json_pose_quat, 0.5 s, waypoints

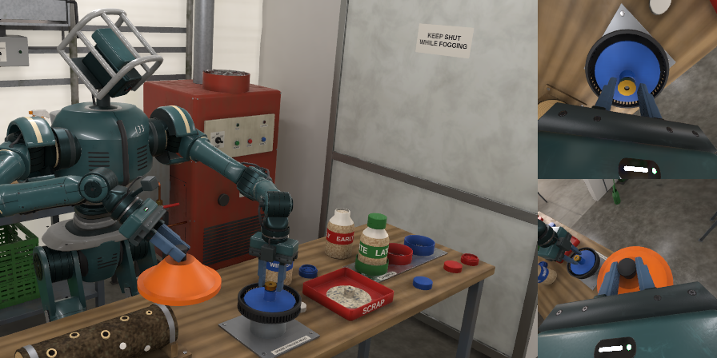R 628 -126 309, 60 54 -60, 67 -74 1, 28. L 593 164 135, 0 -2 -100, 90 44 0, 38. Base. Camera 1513 -702 797, -71 64 -30, 66 75 6
{"right": {"position": [0.628, -0.126, 0.309], "rotation": [0.159, -0.833, -0.324, -0.420], "gripper": 0.028}, "left": {"position": [0.593, 0.164, 0.135], "rotation": [0.006, 0.529, 0.849, -0.006], "gripper": 0.038}, "base": [0.000, 0.000, 0.000]}

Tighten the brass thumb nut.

{"right": {"position": [0.628, -0.125, 0.309], "rotation": [0.160, -0.832, -0.325, -0.420], "gripper": 0.000}, "left": {"rotation": [0.007, 0.530, 0.848, -0.005], "gripper": 0.000}}
